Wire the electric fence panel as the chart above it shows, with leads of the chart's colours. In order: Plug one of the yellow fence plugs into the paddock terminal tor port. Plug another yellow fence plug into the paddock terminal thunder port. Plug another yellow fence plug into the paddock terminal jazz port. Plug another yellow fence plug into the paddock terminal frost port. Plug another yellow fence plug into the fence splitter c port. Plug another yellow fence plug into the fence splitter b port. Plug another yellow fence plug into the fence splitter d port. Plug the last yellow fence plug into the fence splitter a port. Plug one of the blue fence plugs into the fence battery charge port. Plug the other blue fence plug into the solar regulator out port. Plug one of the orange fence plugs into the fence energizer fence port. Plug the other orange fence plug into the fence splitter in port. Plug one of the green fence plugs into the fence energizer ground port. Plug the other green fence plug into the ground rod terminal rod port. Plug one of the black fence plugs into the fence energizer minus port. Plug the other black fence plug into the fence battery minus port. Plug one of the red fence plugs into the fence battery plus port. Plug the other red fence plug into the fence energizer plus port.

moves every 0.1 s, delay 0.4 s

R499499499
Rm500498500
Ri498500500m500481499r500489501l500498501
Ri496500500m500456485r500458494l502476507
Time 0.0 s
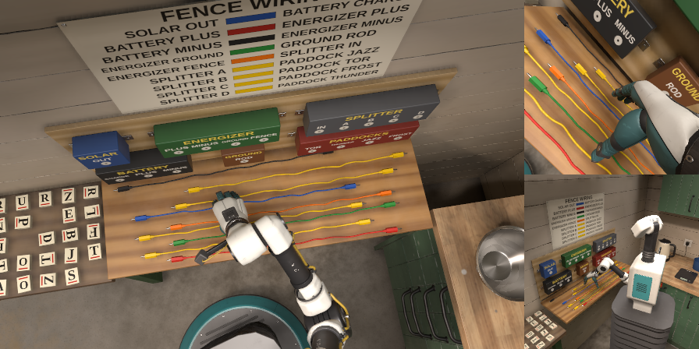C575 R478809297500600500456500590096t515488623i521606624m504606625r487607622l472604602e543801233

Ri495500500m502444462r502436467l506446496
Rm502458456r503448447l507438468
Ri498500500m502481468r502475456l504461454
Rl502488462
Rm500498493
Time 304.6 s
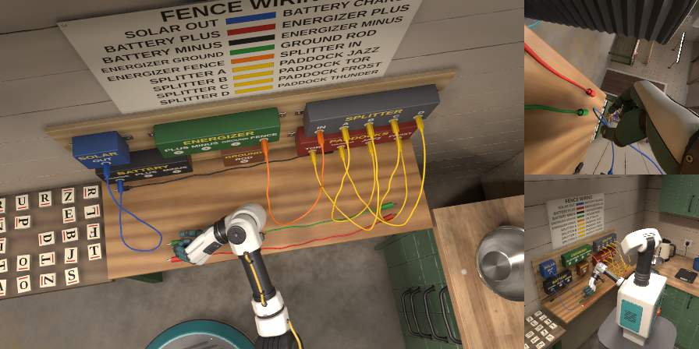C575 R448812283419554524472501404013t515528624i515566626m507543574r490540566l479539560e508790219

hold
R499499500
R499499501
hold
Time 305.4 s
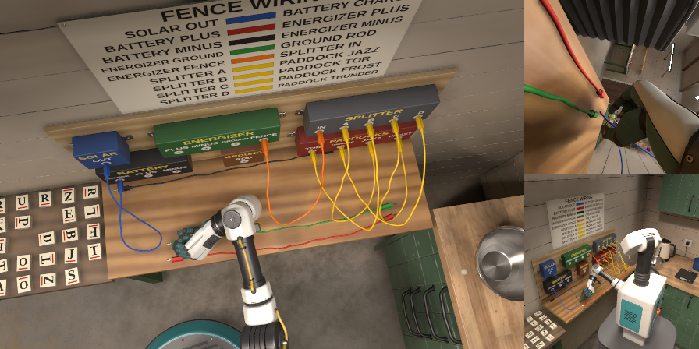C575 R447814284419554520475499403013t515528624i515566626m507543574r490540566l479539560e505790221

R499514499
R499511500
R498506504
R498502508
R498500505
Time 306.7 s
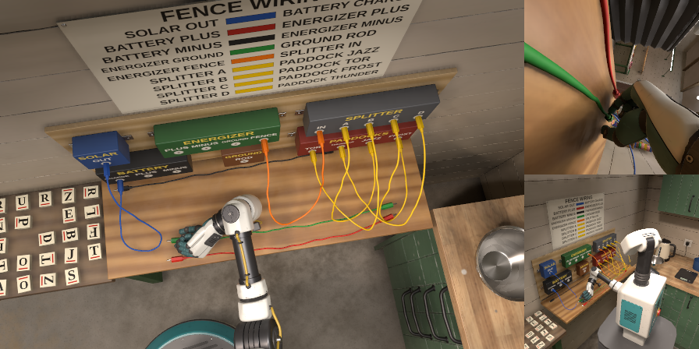C575 R447822286418554520475500403012t514528624i515567626m507543574r490540566l479539560e501790223

Rt501505500i501492499
Ri502491499
Rt501503499i502491498
Rt502510497i503483495m500500498r500500498l500501498
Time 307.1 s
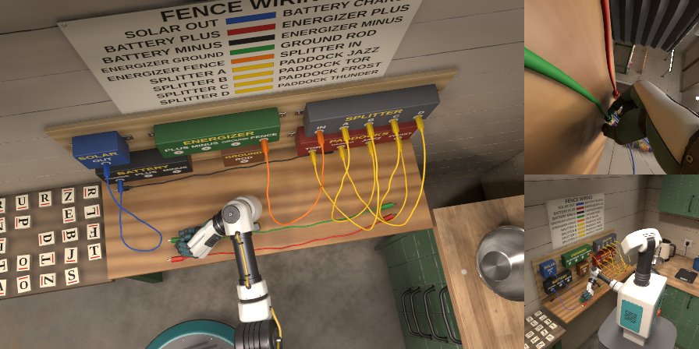C575 R447822285418554520476499403006t514532624i515564627m507543574r490540566l479539560e501790223

Rt502517493i504476491m500500497r500500497l500500497
Rt503519493i505474490m500500497
Rt502517494i505474490m500500497r500500497l501500497
Rm500500497r500500497
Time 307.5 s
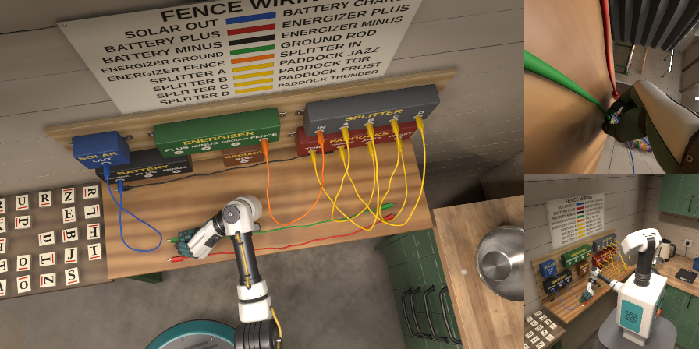C575 R447822285418554520476499403004t514534625i515563627m507543574r490540566l479539559e501790223

Rm500500497l501501498
Rm500500497r500500497l500500498
hold
Rm500500497r500501497l500500498
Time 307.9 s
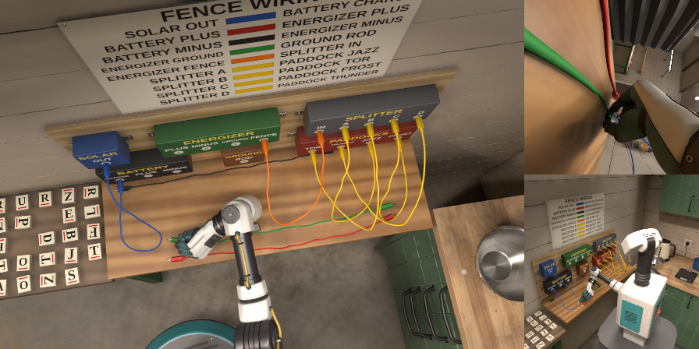C575 R447822285418554520476499403000t515537623i515562627m507544570r490540562l479539556e501790223

R499501501
R499499501m500500497l500501498
R499496501m500500497r499501499
R499494500
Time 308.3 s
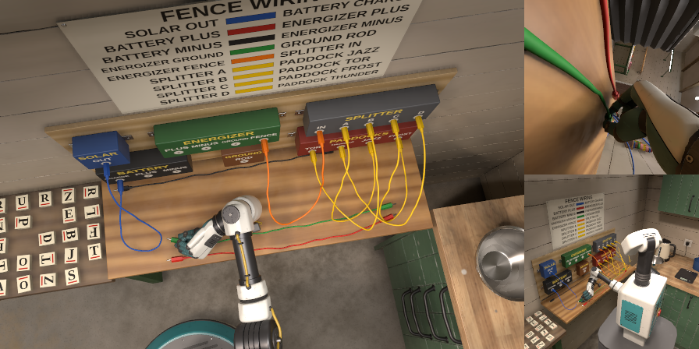C575 R447822285418554520476499403000t515537624i515562627m507544567r491540559l479539554e501790223

R499494499t500515494i504480492m500501498r499501499l500501499
Rt498510497i502486495r500501499
Rt498508497i501488496
Ri500489496r500501499l500501500
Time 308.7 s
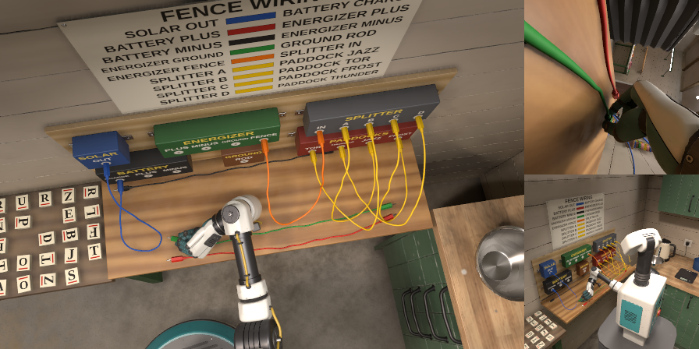C575 R447821286419554520475499403000t517536624i516559626m507544563r490542557l479540551e501790223

Rt499510497
hold
hold
R501486502
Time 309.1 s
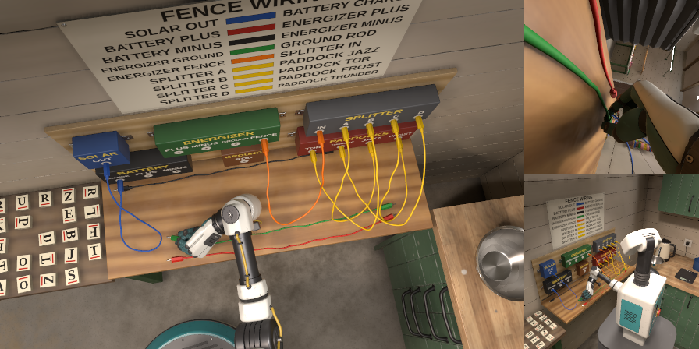C575 R447821285419554520475499403003t516534624i516558626m507545562r490543556l478541551e501790223

R503473504500501500500
R504460505502506500500
R503454505504511501500t500511496i502488496
R502449505505514501500
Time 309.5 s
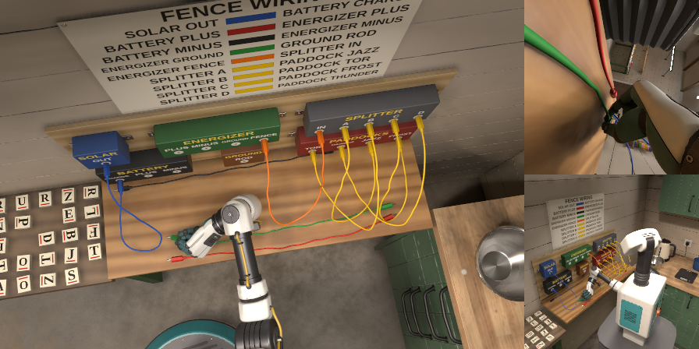C575 R447821286419554520475499403003t515534624i516558626m507545562r490543556l478542551e502790223

R500447504505515502500t500513496i502486496
R499444504506516502500t500515495i503484494
R498445505506517502500t500517494i503482493
R496445506505516502500t500519493i503480492
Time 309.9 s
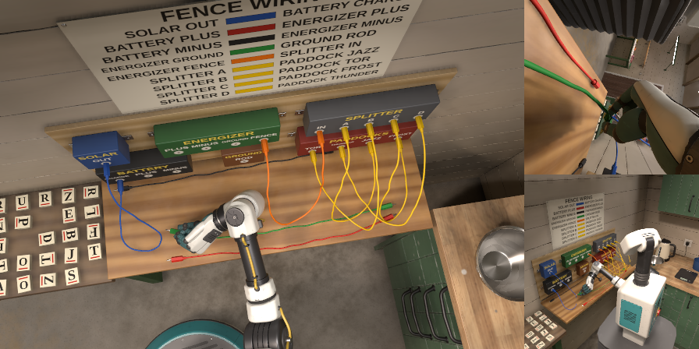C575 R449804289421553531465503406002t515534624i516558626m507545562r490543556l478542551e511787222

R493445506505514503500t501521492i504479491
R488447506504512503500
R483448506503510502500
R477449507502507503500
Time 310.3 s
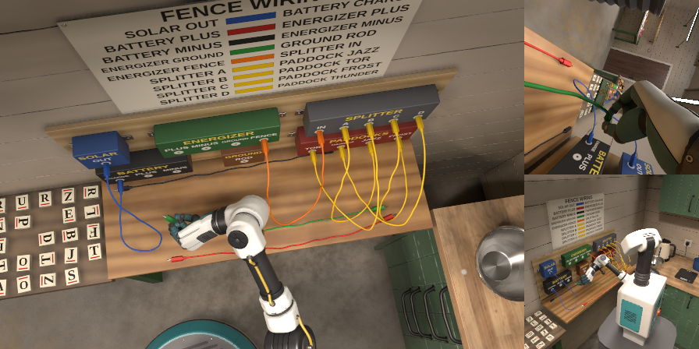C575 R449778293432548555441509419002t515535624i516558626m507545562r490543556l478542551e522782221

R474451507501505503500
R471452507500504503500t500515495i502485495
R470452506500503503500t499510497i501490497
R470452506500502503500
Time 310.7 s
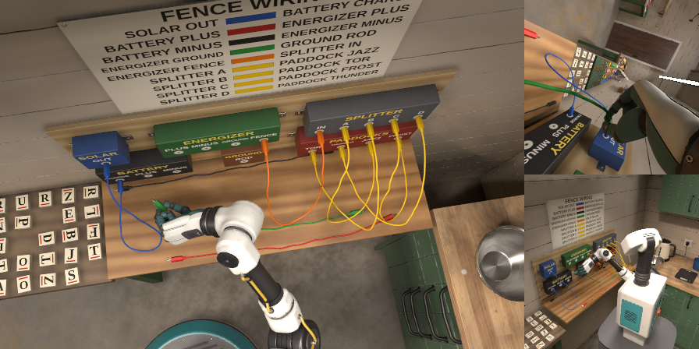C575 R444759295438544566431510429002t515535624i516558626m507545562r490543556l478542551e515780228

R472455505499503503500
R477460505499504503500
R484468505499505503500
R496481506498507503500
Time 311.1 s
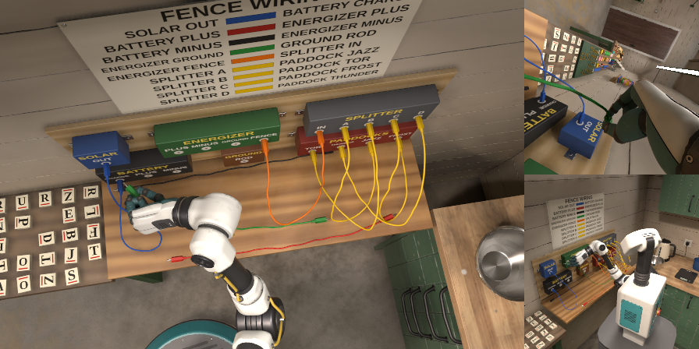C575 R432740299440541569427507432002t515535624i516559626m507545562r490543556l478542551e494775239

R508494506496509503500
R520507505495511503500
R529518505494513504500
R536527506493514504500
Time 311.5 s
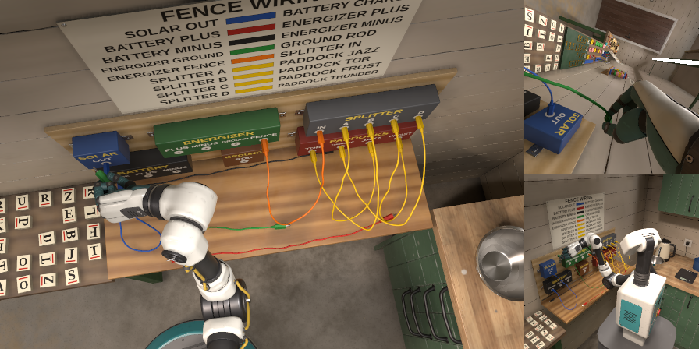C575 R424725302443540572422501438002t515535624i516559626m507545562r490543556l478542551e480769245

R539530506492515503500
R539531506493515503500
R540531506493514503500
R540529506494513501500
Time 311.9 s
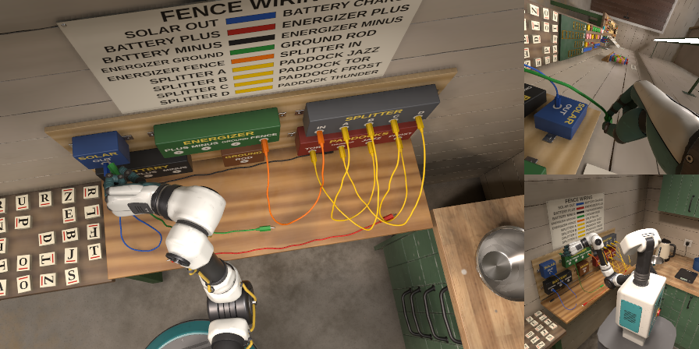C575 R434730305453544577413493451002t515535624i516559626m507545562r490543556l478542551e494774240

R540526506496512500500
R540523507498510498500
R540520507499508496500
R540517507500506494500
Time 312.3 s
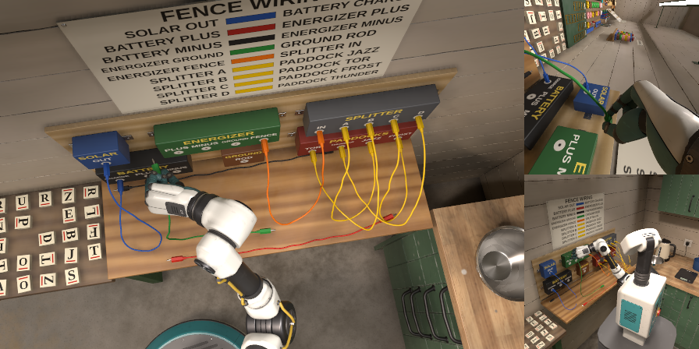C575 R452744309468551580405485471002t515535624i516559626m507545562r490543556l478542551e517778230

R539514507501505493500
R538513508501505493500
R535513509502504493500
R526512516502503494500
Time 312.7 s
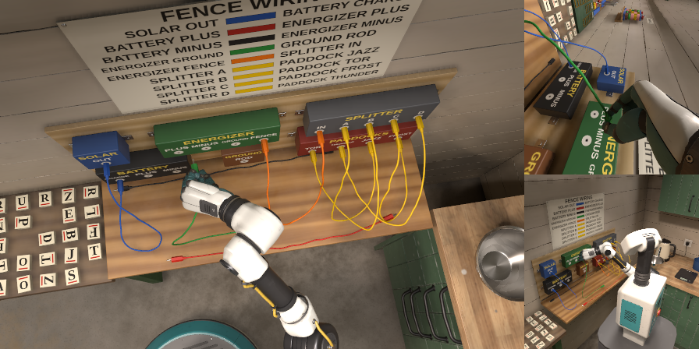C575 R470754313481554582402488485002t515535624i516559626m507545562r490543556l478542551e536771220

R513509520
R502505515500501499500
hold
R499498500500500499500
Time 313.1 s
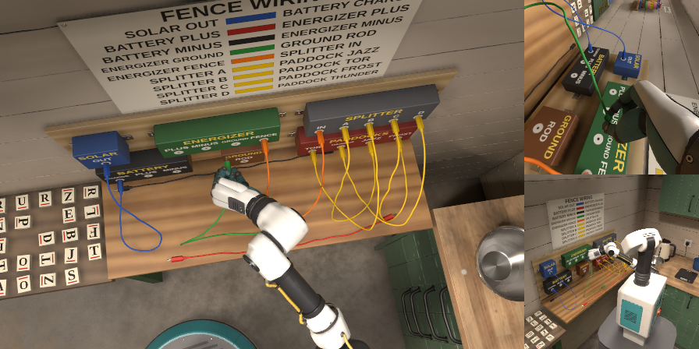C575 R486760317491554584400498491002t515535624i516559626m507545562r490543556l478542551e546763215

hold
R500498498
hold
hold
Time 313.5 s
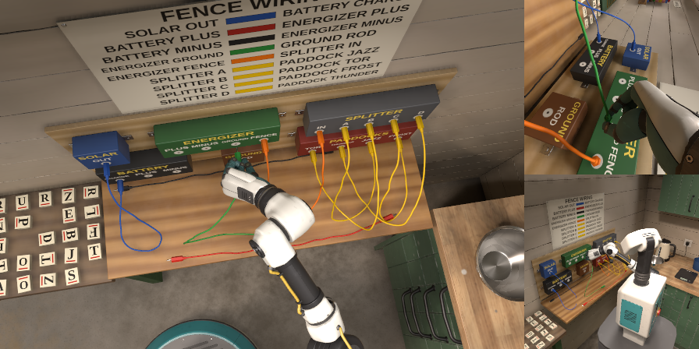C575 R488763323493554584400500492002t515535624i516559626m507545562r490543556l478542551e542766218

hold
R497498499
hold
hold
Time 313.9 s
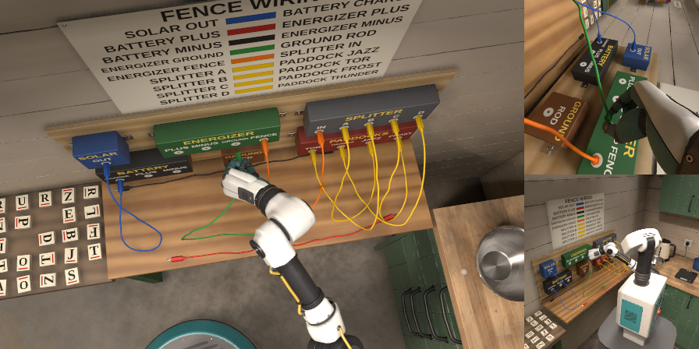C575 R489763322493554584400500492002t515535624i516559626m507545562r490543556l478542551e542766218

hold
Rt501510497
hold
R498499500
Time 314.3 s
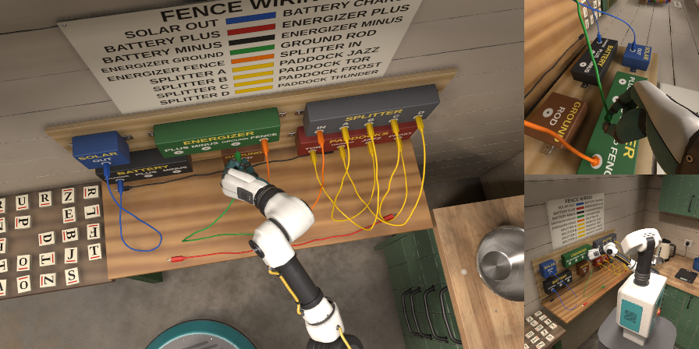C575 R488762322493554584400500492002t515535624i516559626m507545562r490543556l478542551e541766218

R498499502
R498499503
R498499504
R498499504
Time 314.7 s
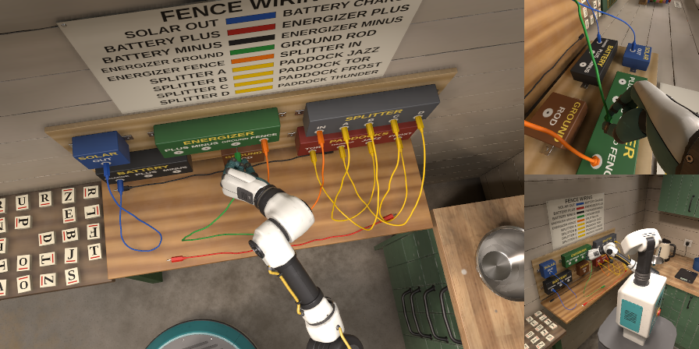C575 R488762322493554584400500492002t515535624i516559626m507545562r490543556l478542551e541767218

R498498504
R498498503
R498498503
R498498503
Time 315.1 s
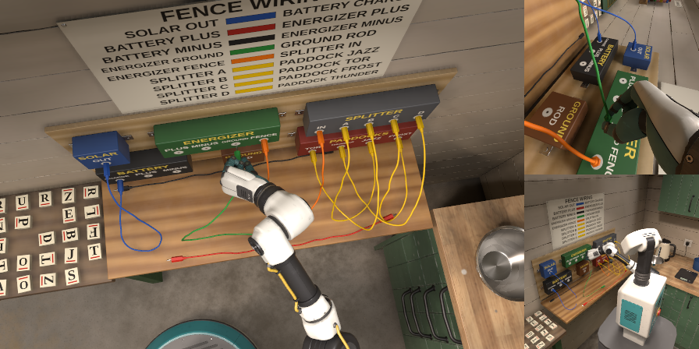C575 R488763324493554584400500492002t516535624i516559626m507545562r490543556l478542551e538768220

R498498503
R499498503t499512497i502487496
R499499503t499514496i502485495
R499499502t499516495i503483494
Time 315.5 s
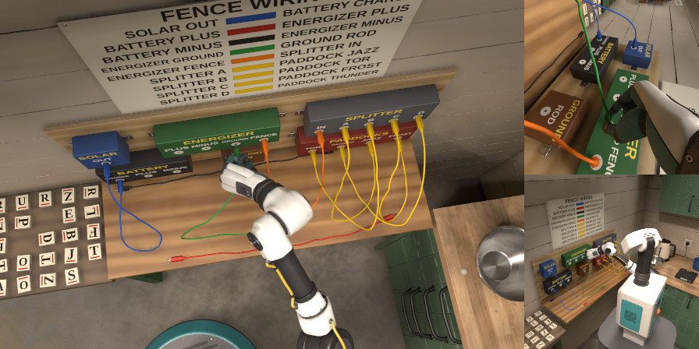C575 R487763326493554584400500491002t516535624i516558626m507545562r490543556l478542551e536770222

Rt499518494i503482493
Rt500520493i504480492
Rt500520492i504479491
hold
